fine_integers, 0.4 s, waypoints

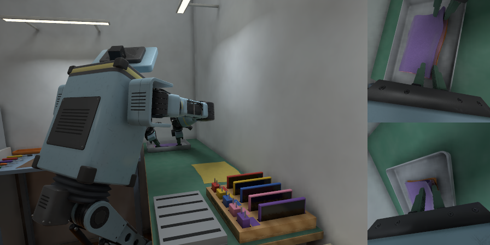R 615 -4 841, 39 23 -89, -66 -61 -45, 18. L 518 105 842, 59 -6 -81, -66 -61 -44, 18. Base. Camera -575 -752 1176, 85 50 -13, 50 -86 -3
61454,-401,84109,-24921,11227,-3842,1806,51831,10467,84205,-24931,12533,-8513,1795,0,0,0

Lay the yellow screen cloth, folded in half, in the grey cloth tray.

61038,-794,85246,-24924,11231,-3841,1806,51441,10093,85349,-24923,12529,-8511,1795,-12,-10,0
